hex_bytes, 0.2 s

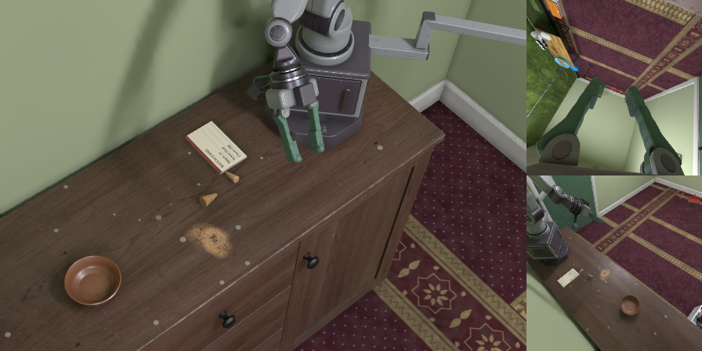R 156 1252 966, 27 75 -60, 78 19 59, 39. Camera 1565, 5 81 58, 100 -6 0

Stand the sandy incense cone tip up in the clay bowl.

A2A81E88674083C80BBCC
